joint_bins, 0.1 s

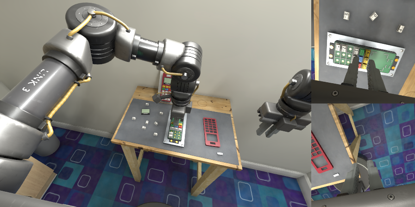R joints 121 45 -123 123 -70 13 -9, 446 -318 111, 0 0 -100, -13 -99 0, 18. L joints 103 -3 -108 91 -71 13 90, 487 -15 57, 0 0 -100, 100 -8 0, 18. Torso joints 608. Base. Camera 128 13 541, 67 11 -73, 17 -99 0

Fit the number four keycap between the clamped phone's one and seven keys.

128 128 128 128 128 128 128 42 129 132 120 123 134 131 116 42 128 128 128 128
